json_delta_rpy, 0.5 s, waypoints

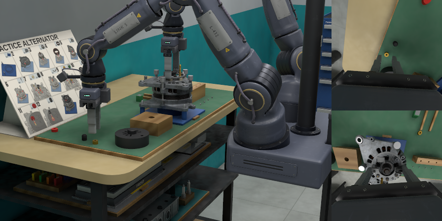R 422 4 157, 0 0 -100, 20 -98 0, 86. L 479 372 62, 0 0 -100, 31 -95 0, 30. Base. Camera -387 1596 547, 44 -85 -28, -89 -46 1

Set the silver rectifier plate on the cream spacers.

{"right": {"position": {"x": 0.2, "y": -0.7, "z": 12.6}, "grip": 0.85}, "left": {"position": {"x": -0.7, "y": 0.4, "z": -21.1}}, "base": {"forward": 0.0, "left": 0.1, "turn_left": 0.0}}
